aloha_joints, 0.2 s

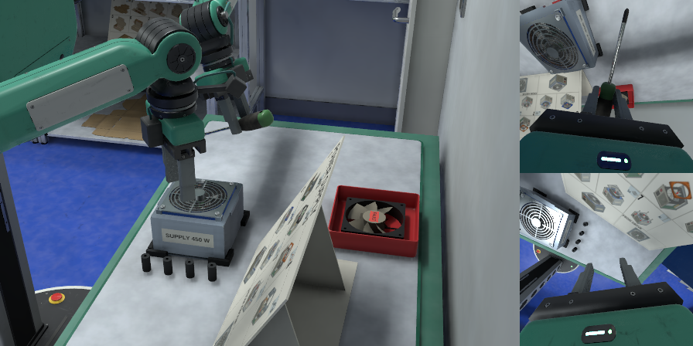R joints 93 62 -81 105 -86 101 4, 557 -359 277, 1 0 -100, 64 -77 0, 50. L joints 95 24 -97 112 70 -73 69, 562 -12 202, 38 -17 -91, 40 92 -1, 28. Torso joints 682. Base. Camera 859 -1146 795, -19 84 -52, 98 22 0
[1.662, 0.412, -1.693, 1.948, 1.218, -1.282, 1.199, 0.25, 1.619, 1.083, -1.408, 1.835, -1.498, 1.755, 0.062, 0.45, 0.682, 0.000, 0.000, 0.000]

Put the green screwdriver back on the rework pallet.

[1.659, 0.417, -1.698, 1.855, 1.370, -1.349, 1.185, 0.00, 1.570, 1.149, -1.427, 1.812, -1.543, 1.700, -0.033, 0.45, 0.681, 0.000, 0.000, 0.000]
